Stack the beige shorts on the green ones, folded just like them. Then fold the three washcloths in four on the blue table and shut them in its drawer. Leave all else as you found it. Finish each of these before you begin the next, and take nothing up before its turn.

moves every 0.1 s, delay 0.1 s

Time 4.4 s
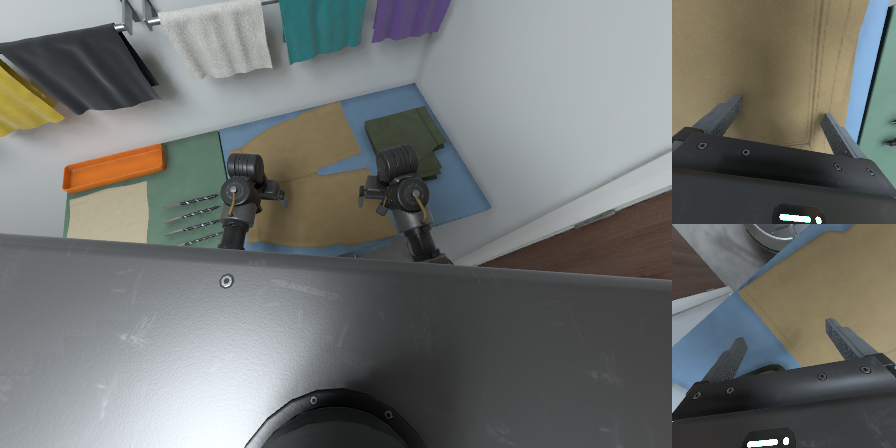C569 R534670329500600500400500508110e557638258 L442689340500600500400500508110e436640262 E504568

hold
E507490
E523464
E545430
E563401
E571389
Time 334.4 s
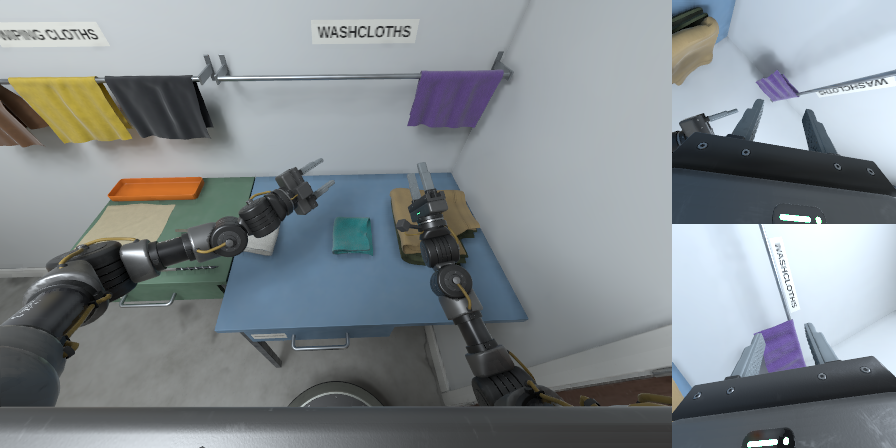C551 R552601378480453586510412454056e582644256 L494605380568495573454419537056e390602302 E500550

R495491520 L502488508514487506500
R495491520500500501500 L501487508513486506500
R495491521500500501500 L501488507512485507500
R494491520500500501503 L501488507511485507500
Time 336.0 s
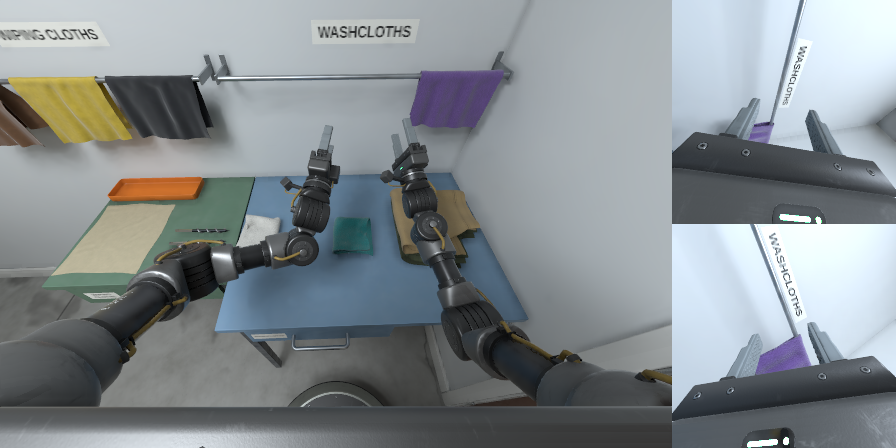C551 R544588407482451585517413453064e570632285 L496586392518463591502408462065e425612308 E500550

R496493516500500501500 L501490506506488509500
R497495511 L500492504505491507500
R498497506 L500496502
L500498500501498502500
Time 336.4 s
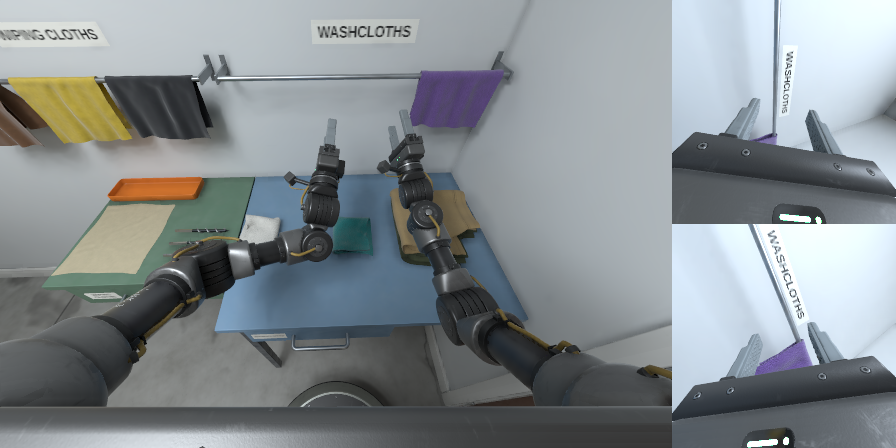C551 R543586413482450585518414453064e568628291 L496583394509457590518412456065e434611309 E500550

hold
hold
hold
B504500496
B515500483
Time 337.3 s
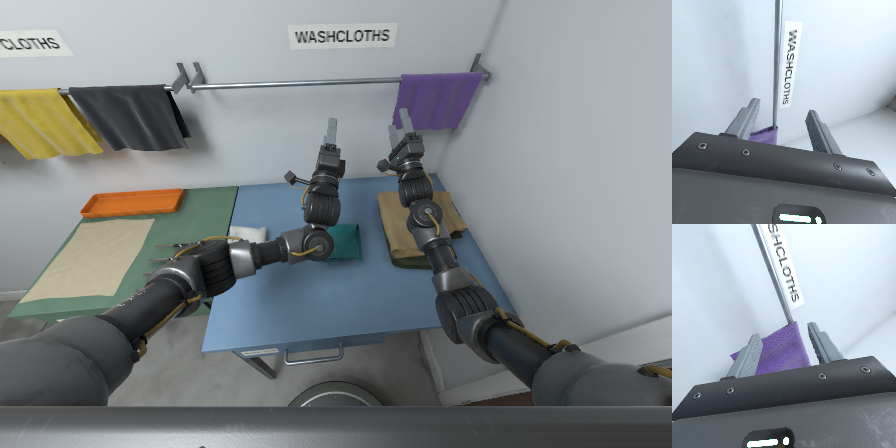C551 R543585413482450585518414453064e568628293 L497582395509457590519412456065e435611311 E500550

R502500500 L502500500 B556497437
R500497496501500500500 B548497444
B536498458
R499498497 B519499479
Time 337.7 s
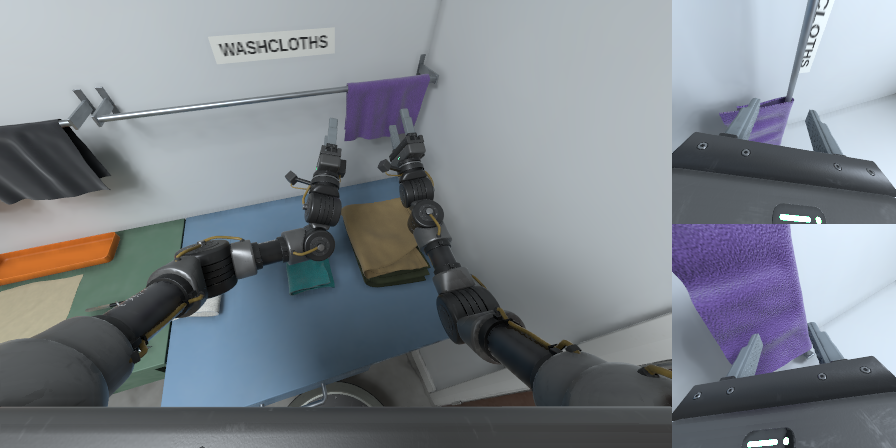C551 R543586413482450585518413453064e568628291 L497583394509457590519412456065e435610308 E500550

R497497496 L497497496
R494496495
hold
L500500500
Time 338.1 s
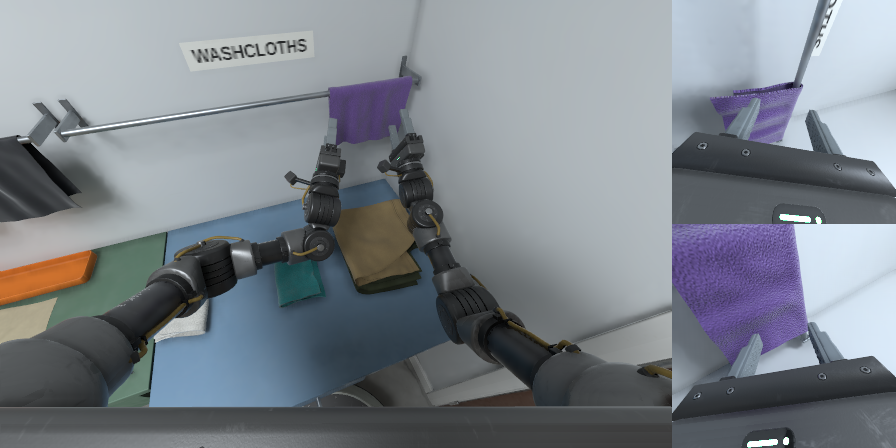C551 R543585413482450585518414453064e567628292 L496583395509457590519412456065e435611309 E500550

hold
hold
hold
hold
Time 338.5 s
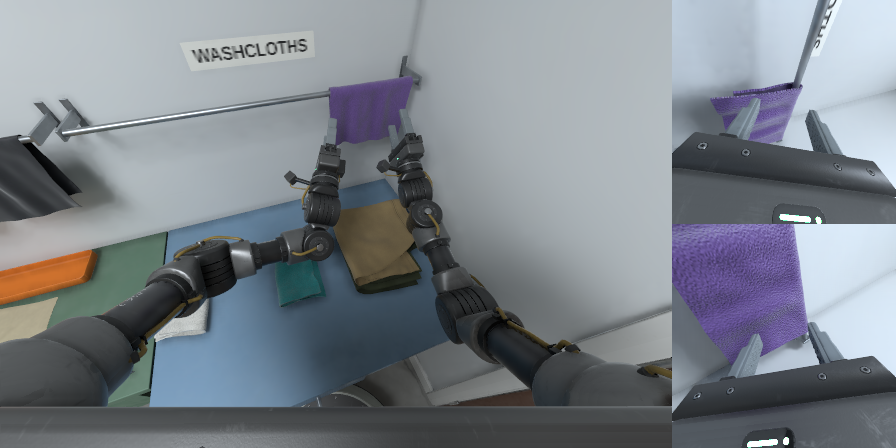C551 R543586413482450585518414453064e567628291 L496583394509457590519412457065e434610308 E500550

hold
hold
hold
hold
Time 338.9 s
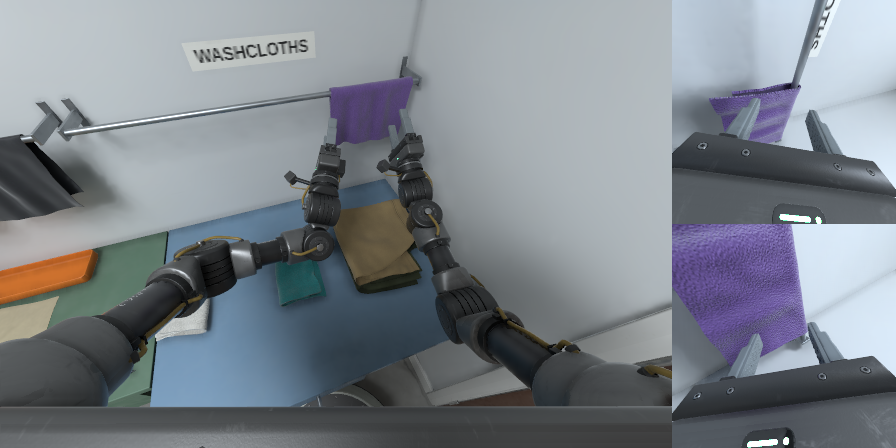C551 R543585413482450585518414453064e567628291 L496583395509457590519412456065e434611309 E500550

R499504499e500505500 L499504499e500505500
R500513499e500513500 L500513499e500513500
R500523500e500521500 L500523500e500522499
R500529501e500525499 L501529501e501526498
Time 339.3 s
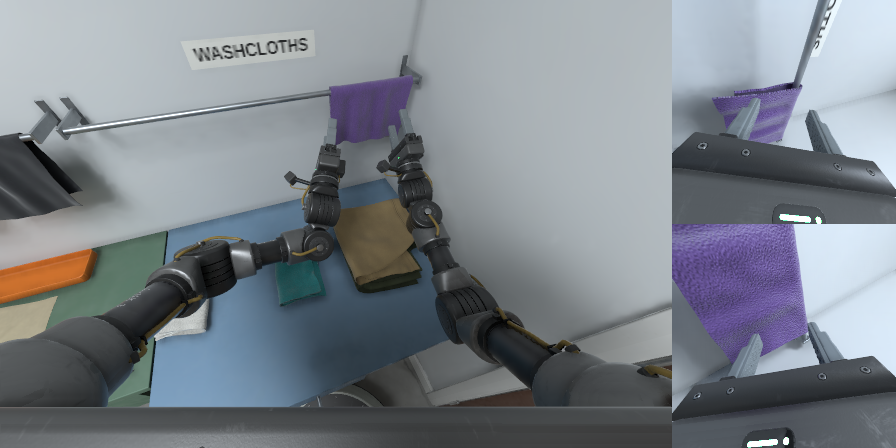C551 R543586413482450585518414453064e567628292 L496583395509457590519412456065e435611309 E500550

R500528501e499525500 L500528501e501526499
R500527500e499525500 L500527500e501526499
R500524499e500524500 L499524499e500525500
R500523499e500524500 L500524499e500524500
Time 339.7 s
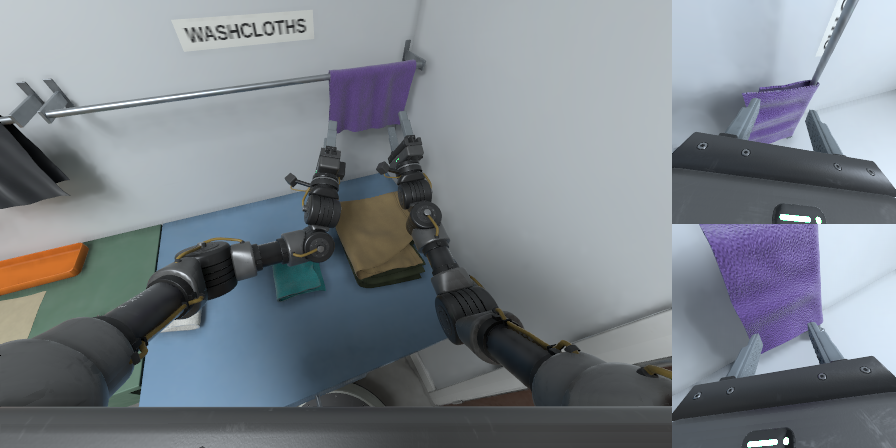C551 R543587413482450585518414453064e567628291 L497584395509457590519412456065e435611309 E500550

R500520500e501523500 L500520500e499522501
R500514500e501520501 L500514500e499518503
R500506500
hold
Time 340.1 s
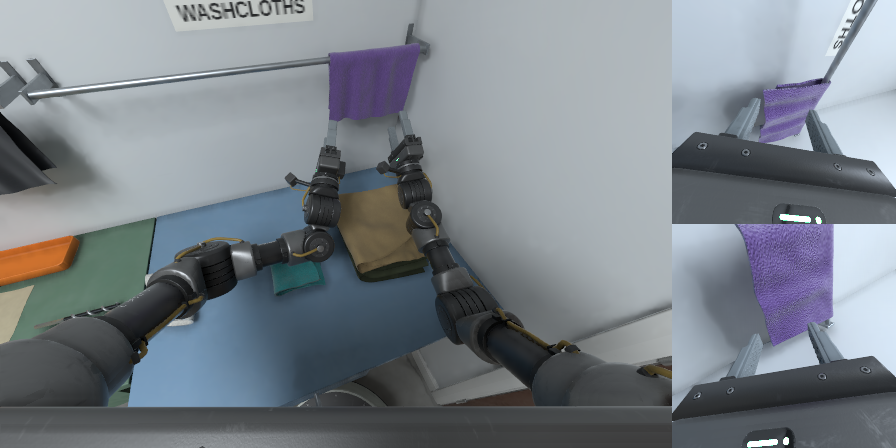C551 R543586413482450585518414453064e567628291 L496584395509457590519412456065e435611309 E500550

hold
hold
hold
R501501504 L502501505
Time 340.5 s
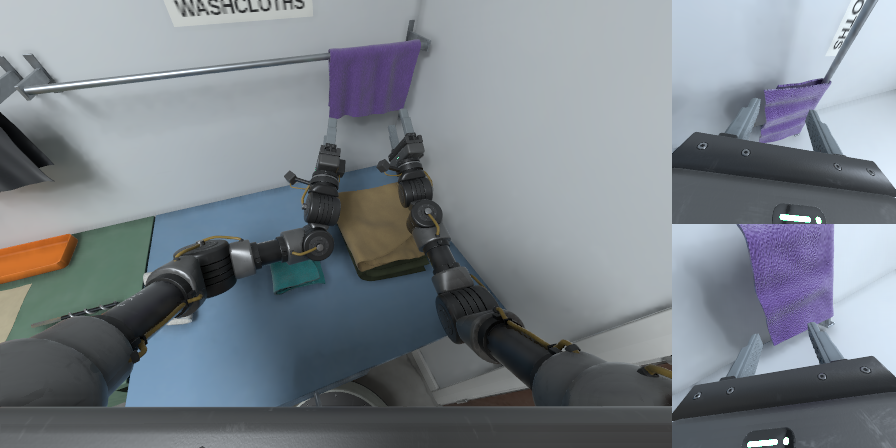C551 R543585413482450585518414453064e567628292 L496583395509457590519412456065e434611309 E500550

R502500509 L504500511500501500500
R504499515500501500500 L507499519
R505500519 L509499524
R504499522500502500500 L509499526500501500500
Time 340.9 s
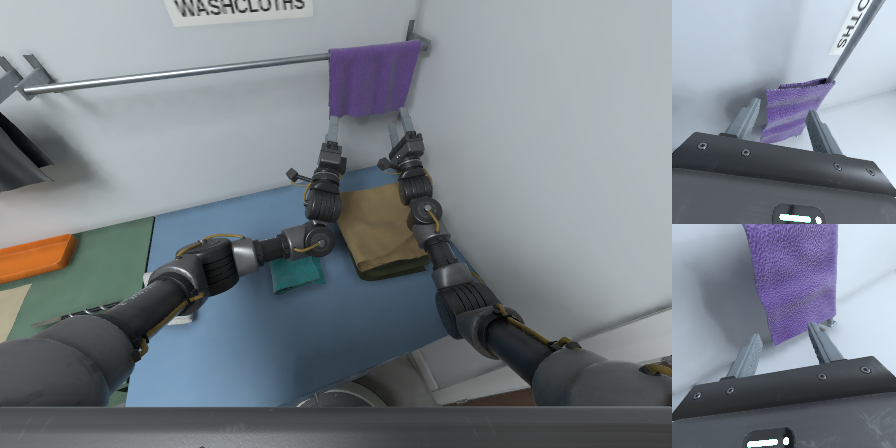C551 R543585416483450585518414453064e567626294 L498583398509457590519412456065e436609310 E500550

R503498523 L508498527
R500495524 L507496527
R497492523 L505493526499501500500
R496490519 L503491520
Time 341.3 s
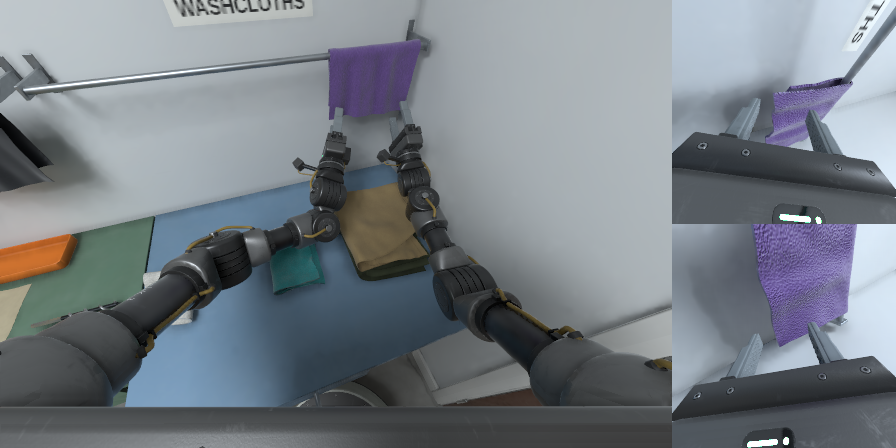C551 R545585424484450585517414452064e565619301 L501582408510457590518412456065e444606312 E500550

R497491513 L500492513
R498494506 L500495506500500500500
R499497502
hold
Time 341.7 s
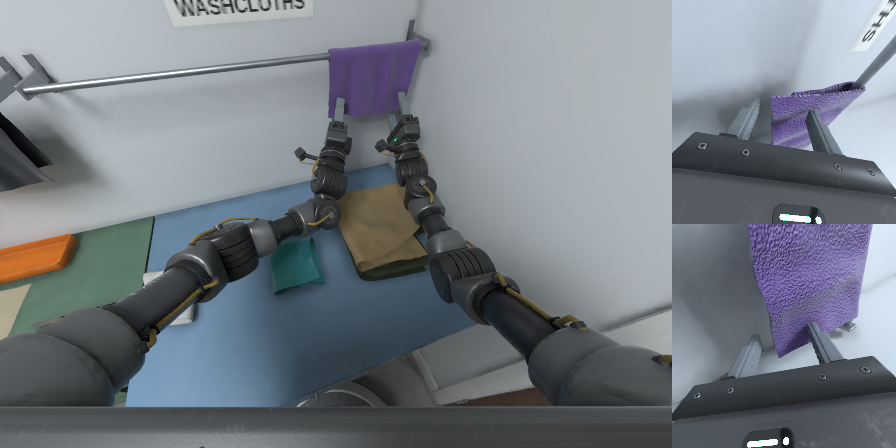C551 R544581430484450585517414452064e564613306 L502579414511457590518412456065e447602314 E500550

hold
hold
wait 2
R501497498500500500491 L500497498500500500491
R501495497500500500482 L501495497500500500482
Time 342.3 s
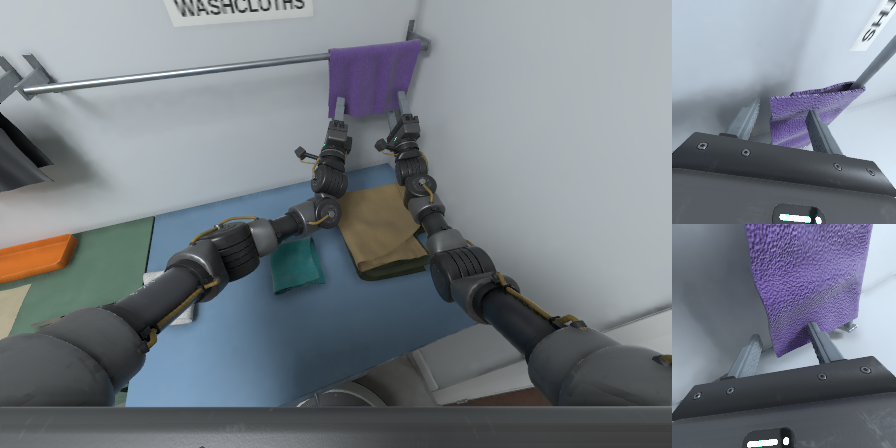C551 R543581430484450585517414452064e563613307 L502579414511457590518412456065e447602314 E500550

R501494497 L501494497
R500495498 L501495498
R501498499
hold
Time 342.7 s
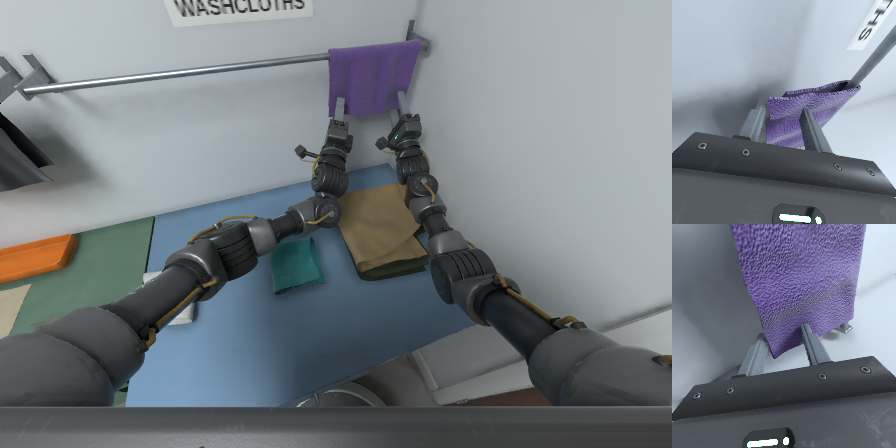C551 R544579429484450585517414452046e564614306 L502577413511457590518412456047e446602314 E500550

hold
R500499499500500500490 L500500499500500500490
hold
hold
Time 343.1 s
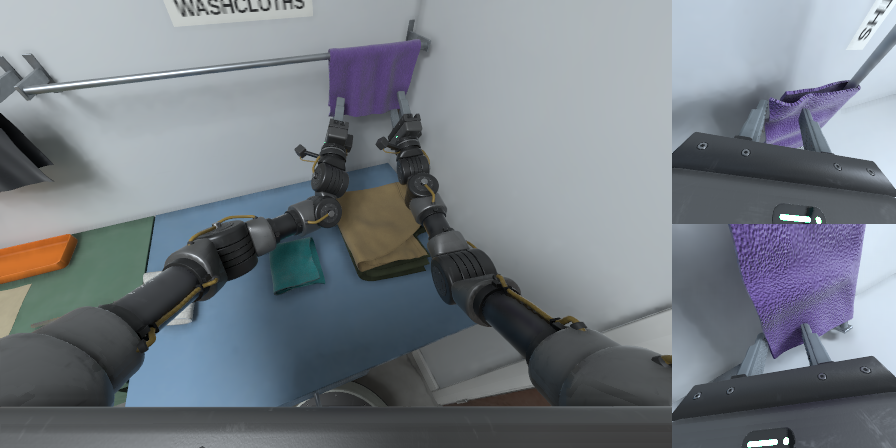C551 R544579429484450585517414452044e564614306 L502577413511457590518412456037e446602314 E500550

L500500500
R500501500500500500492 L500500500500500500490
L500500500
L500500500
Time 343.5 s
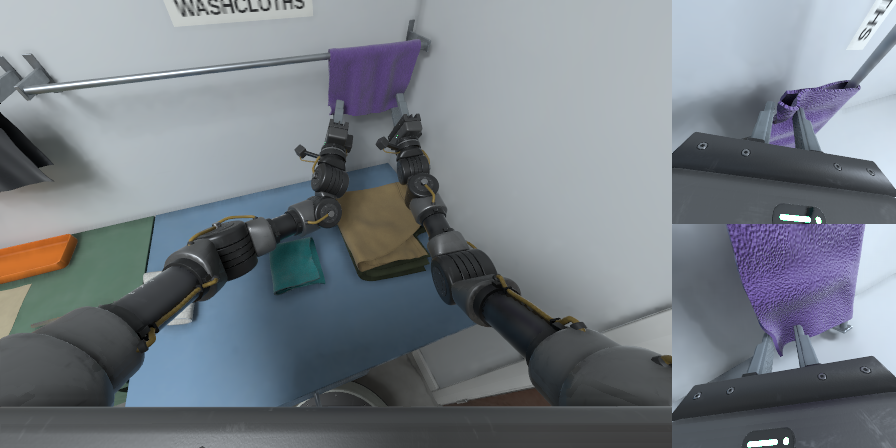C551 R544579429484450585517414452028e564614306 L502577413511457590518412456027e446602314 E500550

R499500500
R499500501500500500490 L500500500500500500490
L499501500500500500490
R500500500500500500491 L499501501500500500493
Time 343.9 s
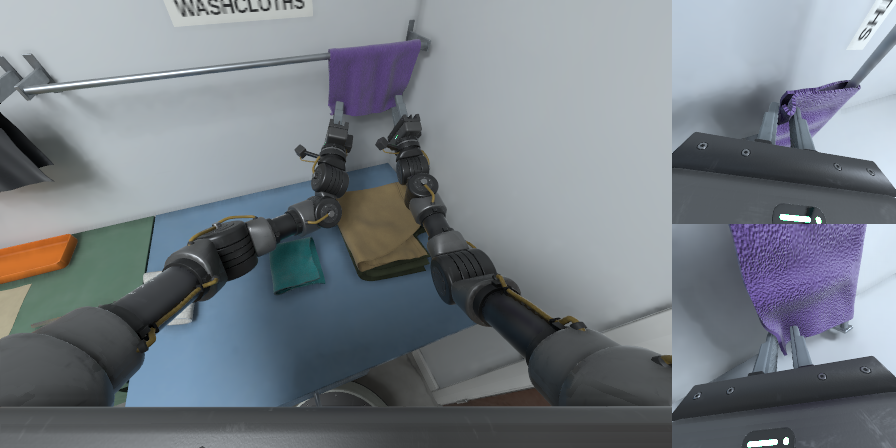C551 R544580429484450585517414453018e564614306 L502577413511457590518412456017e446602314 E500550

R500501500 L499502501
R500502501500500500495 L500501501500500500492
R500502501 L500502500500500500493
R499502501 L500502501
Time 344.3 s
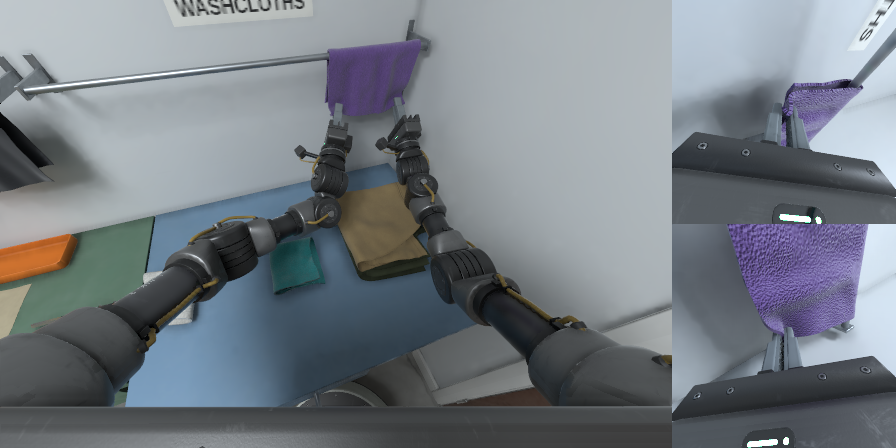C551 R544580430484450585517414453003e564614306 L502578414511457590518412456005e446602314 E500550

hold
hold
hold
L500500499500500500490
hold
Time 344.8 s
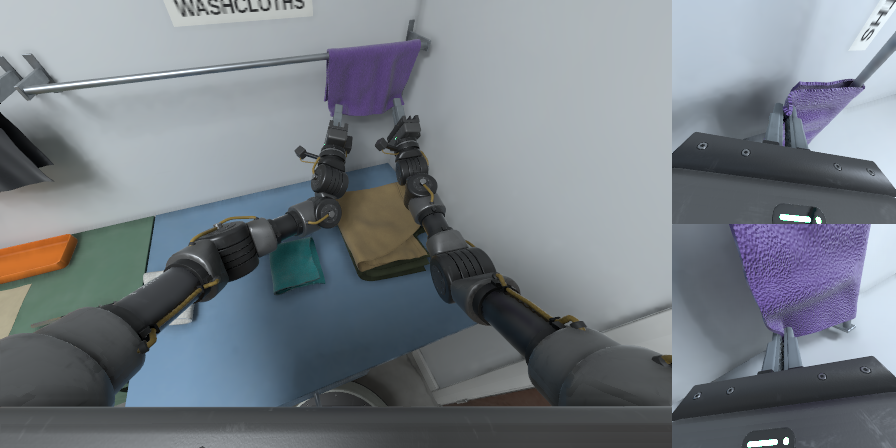C551 R544581430484450585517414453003e563614306 L502578414511457590518412456005e446602314 E500550

L499500500
hold
hold
hold
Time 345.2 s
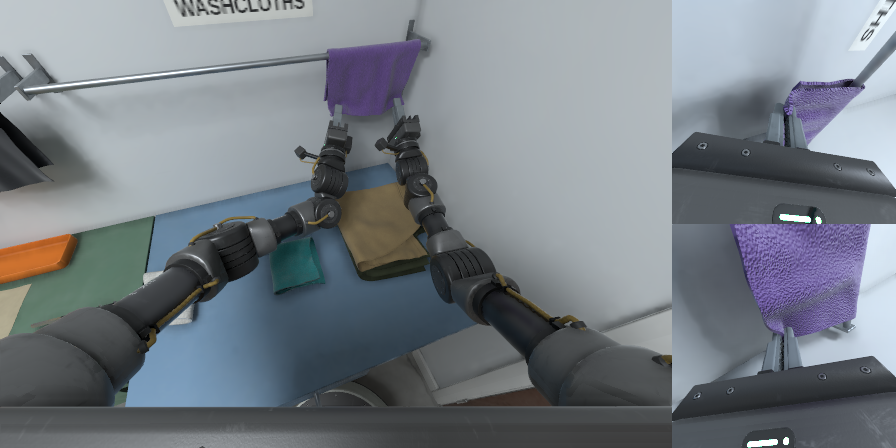C551 R544581430484450585517414453003e563614306 L502578414511457590518412456004e446602314 E500550

R501499495499500500500 L501499495499500500500
R502498489497500499500 L502499489497499500500
R503497482495500499500 L504499481495499500500e489503500
R503495476494499498500 L505498476494499500500
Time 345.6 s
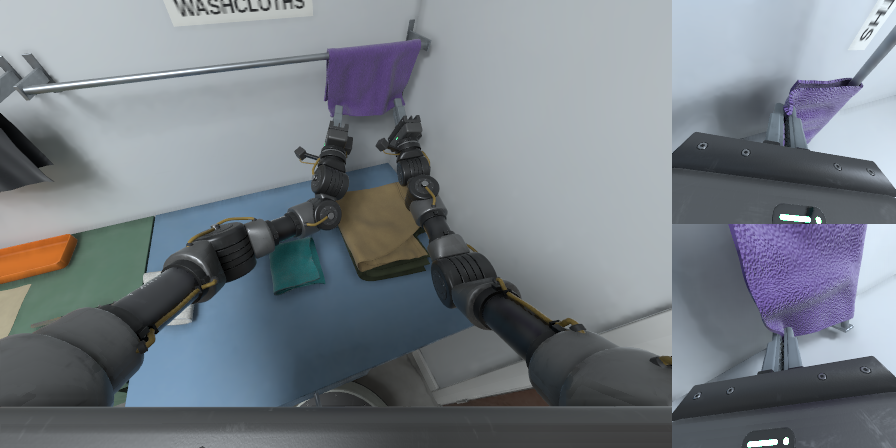C551 R544580427484452586516412455003e564615304 L502578412510460591519411458004e445603313 E500550

R503495473494499498500 L505497474494499500500
R503495473494499498500 L504497475493499499500
R503496478495500499500e512514484 L504498478494499499500
R503497483496500499500e510509488 L503499484496499500500
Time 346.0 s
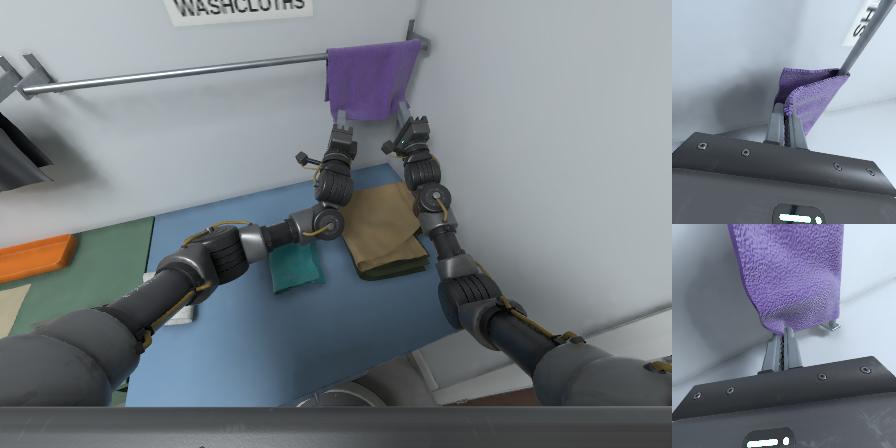C551 R545578418482460590515409462003e568623297 L504577402509467594519408466004e441604313 E500550

R501498490 L502500491498499500500
hold
hold
hold
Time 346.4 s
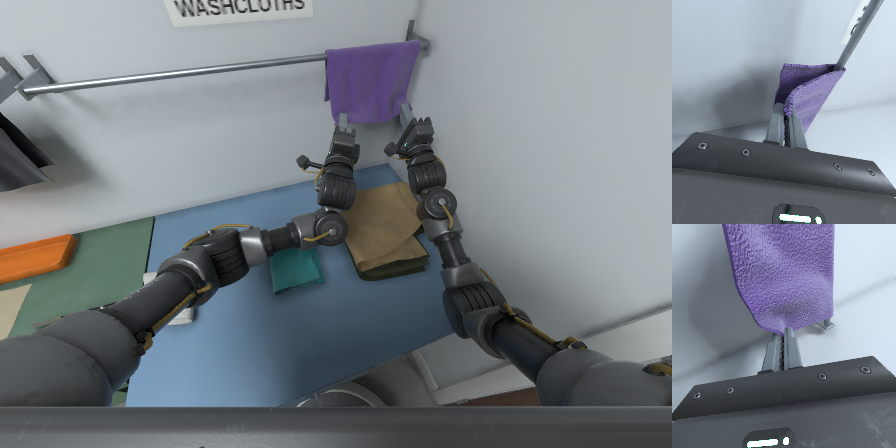C551 R546578414482462591514408465003e571626293 L505577399508470595519407469004e441605312 E500550

hold
hold
L500499499
hold
L500499500
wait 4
R500498500 L500498500
R500492500499500500500e501493500 L500492500e499491501
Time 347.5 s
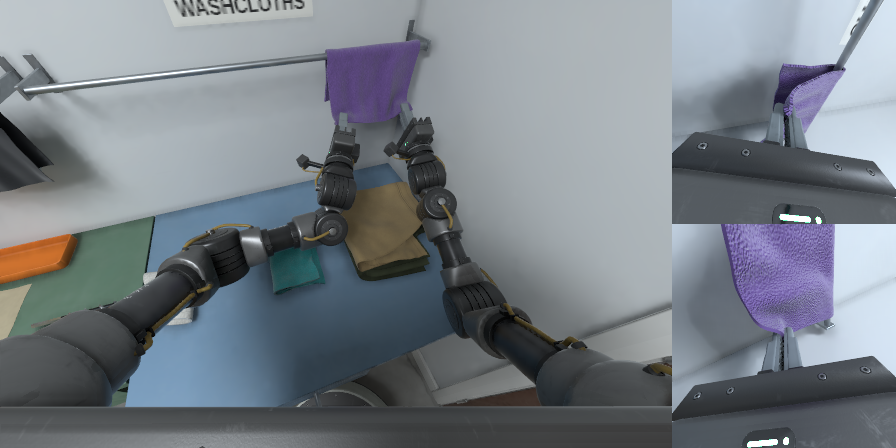C551 R546578415482462591514408464003e571626293 L505577399508470595519407469004e441605312 E500550

R500484500e501484500 L500484500e499483501
R500475500e501476501 L499475499e499476501
R500470499e500474502 L499470499e500474501
R500470499e500474502 L499470499e500474501
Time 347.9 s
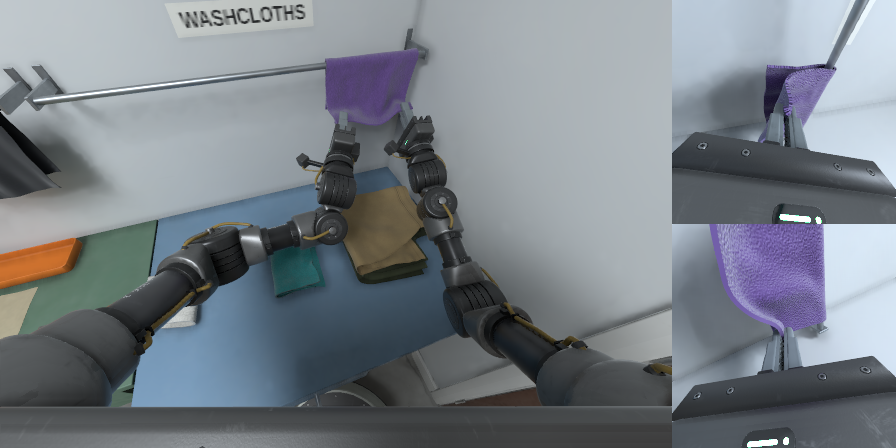C551 R546577415482463591514407465003e571627294 L505576399508470595519407469004e441606313 E500550

R500474500e500475500 L500474500e500475501
R500477500e500476500 L500477500e500476500
R500477500e500476500 L500478500e500476500
R500476500e500476500 L500476500e500476500
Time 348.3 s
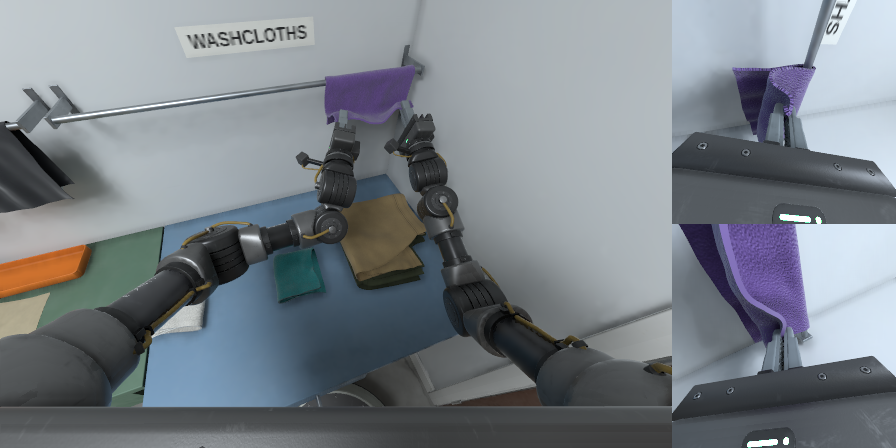C551 R546576415482463591514407465003e571627294 L505575399508470595519407469004e441605313 E500550

R500477500e500476500 L500477500e500477500
R500481500e500478498 L500481500e501478499
Re500485498 L500490500e501486498
hold
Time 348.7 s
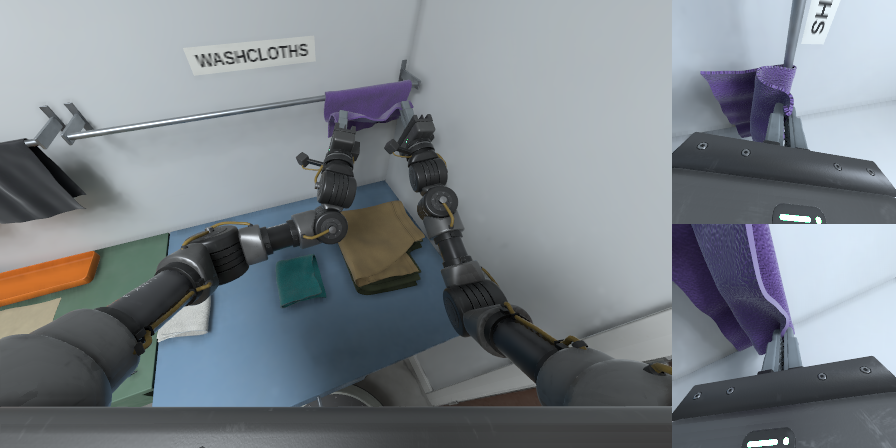C551 R546577415482463591514407465003e571627294 L505576399508470595519407469004e441605313 E500550

hold
R500499500
hold
hold
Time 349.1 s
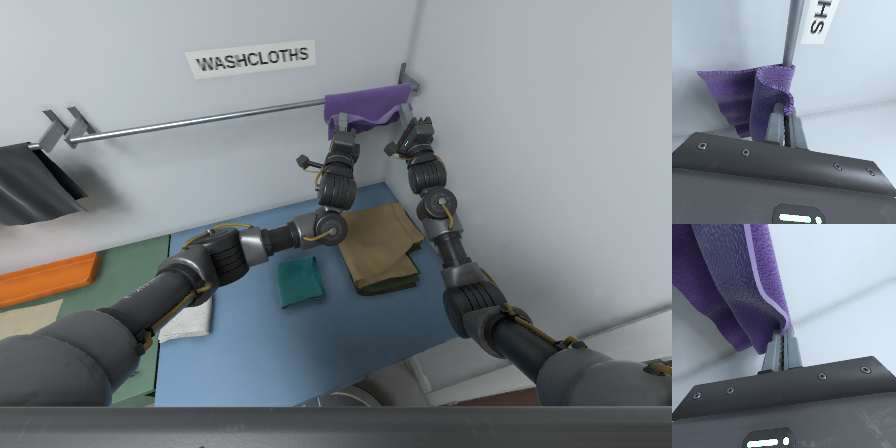C551 R546578415482463591514407465003e571626293 L505577399508470595519407469004e441605313 E500550

B498500500
B489500500
B476500499
B461500494
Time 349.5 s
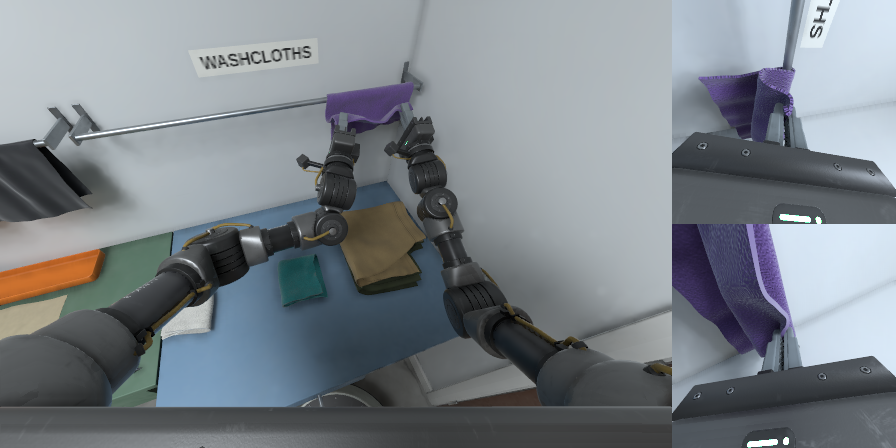C551 R546579414482463591514407466003e571626293 L504578399508470595519407469004e441605313 E500550

B450501490
B441502490
B437502491
B437502494
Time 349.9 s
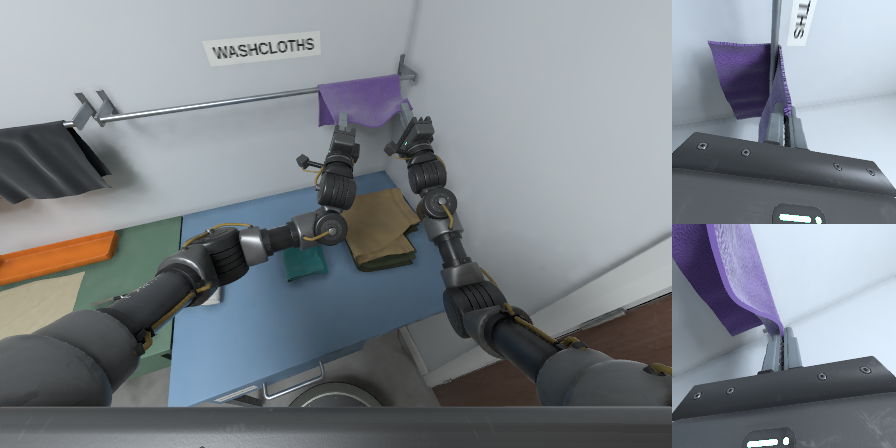C551 R546578415482463591514407465003e571626297 L505577399508470595519407468004e441605316 E500550

B442502496
B449502496
B461502498
B475502500
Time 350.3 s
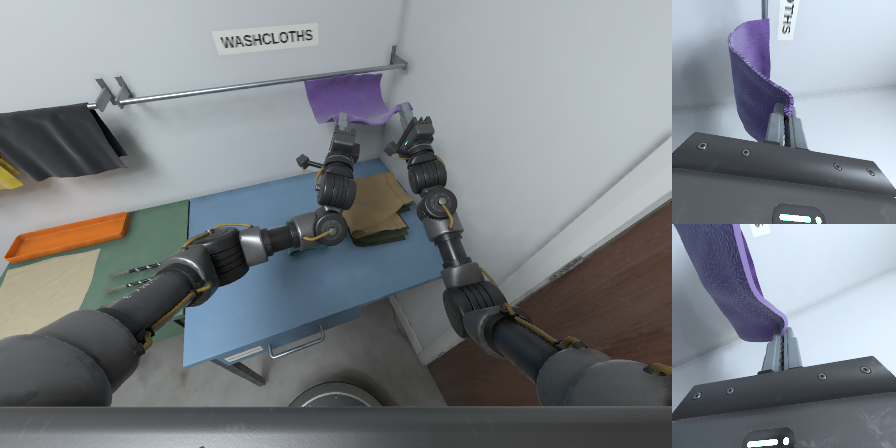C551 R546577415482463591514407465003e571626297 L505577399508469595519407468004e441605316 E500550

B488502503
B491502512
B483501528
R497499499 L497499499 B471500546
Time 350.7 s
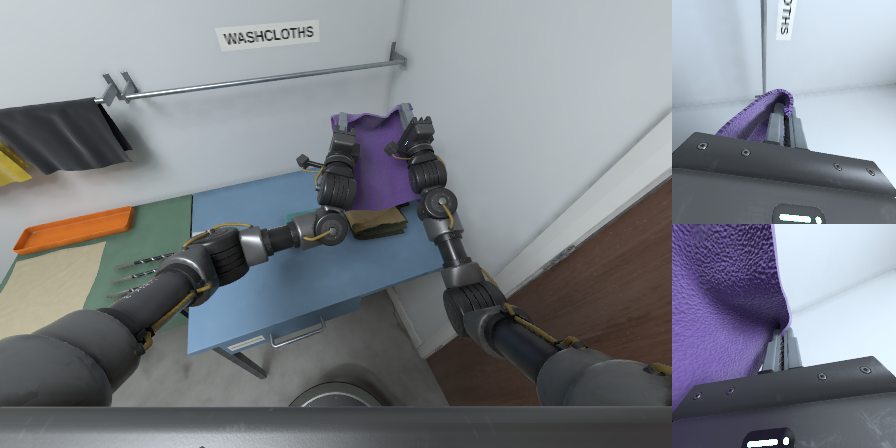C551 R546578414482463591514407466003e571626292 L504578399508470595519407469004e442605313 E500550

R495494493 B460499561
L495494489 B453499570
B450498574
R501499499 L500499499 B451498575
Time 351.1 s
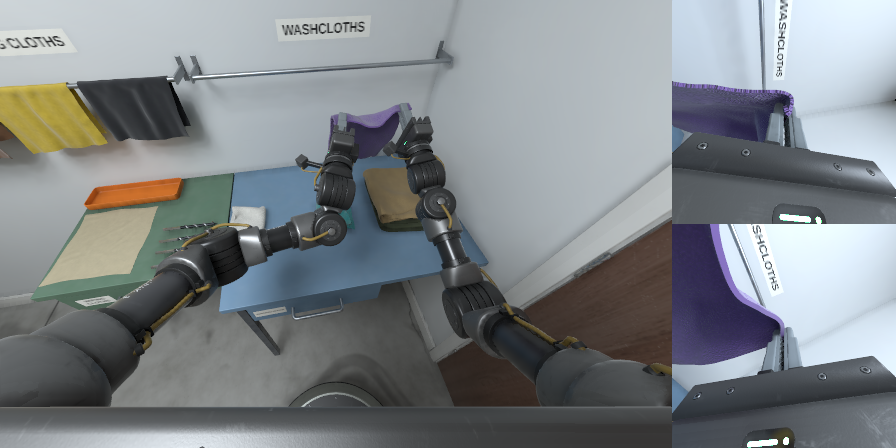C551 R545577415482463591514407465003e573626295 L504577399508469595519407468004e444605317 E500550

B456498568
R502503504500499500500 B464499556
R502501501 L502500501 B474500541
R503500500 B486500523
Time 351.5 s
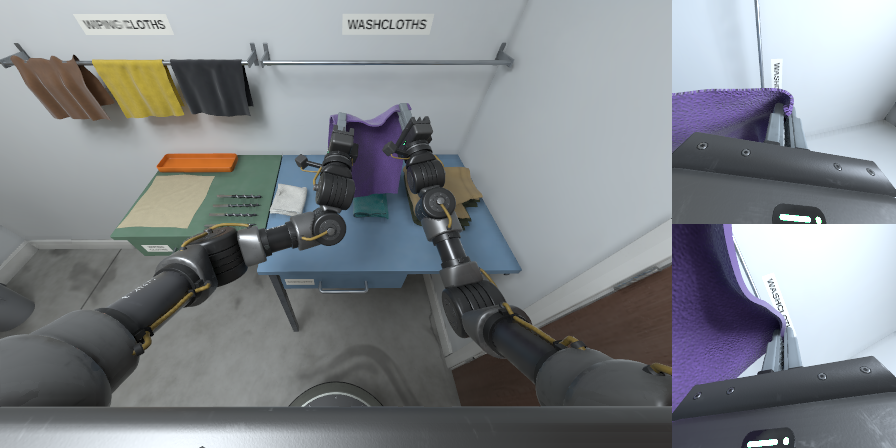C551 R545578415481463591514407465003e572626294 L504577399508470595519407469004e442605315 E500550

L503501502
R504503504 L504503504
L503503504
L501500500
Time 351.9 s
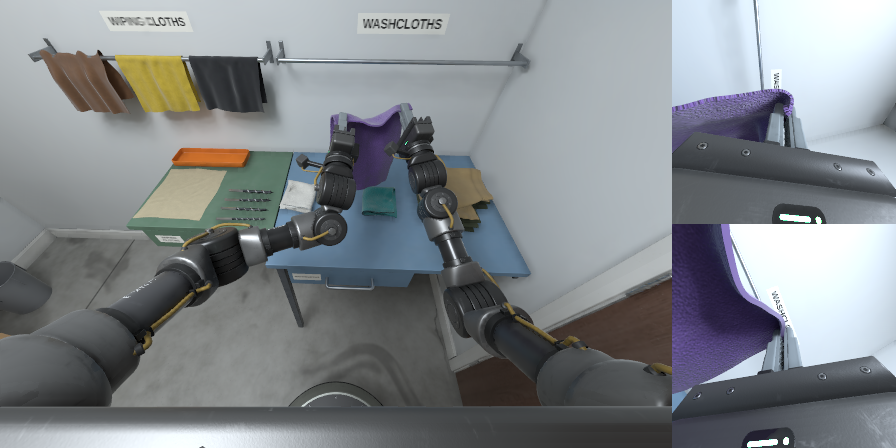C551 R546578415481463591514407465003e571626293 L504577399508470595519407469004e441605312 E500550

hold
hold
hold
R500501501
